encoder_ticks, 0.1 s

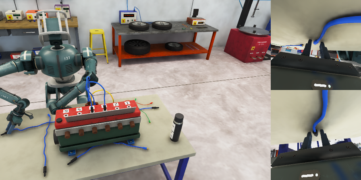R joints 93 54 -125 120 47 -90 -38, 409 -353 19, 27 -57 -78, 91 42 1, 29. L joints 90 -1 -122 79 112 -101 19, 351 80 17, -39 59 -71, -83 -56 -1, 28. Torso joints 231. Base. Camera 1485 161 954, -80 26 -54, 28 96 5
3109,2668,624,3415,2586,1019,1611,29,3071,2031,656,2942,3327,901,2268,28,231,0,0,2048

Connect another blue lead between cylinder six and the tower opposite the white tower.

3109,2668,624,3415,2587,1019,1611,0,3071,2031,656,2942,3327,900,2268,0,231,0,0,2048
